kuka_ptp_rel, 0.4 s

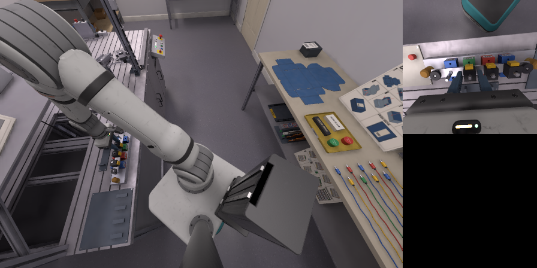R joints -14 31 120 0 29 -29, 499 109 85, 0 0 -100, -68 74 0, 35. Torso joints 517. Base. Camera -39 96 734, 28 -40 -87, -82 -57 0

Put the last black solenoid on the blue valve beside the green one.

PTP_REL {A1 0.75, A2 -2.49, A3 -1.32, A4 0.03, A5 3.83, A6 -0.77}
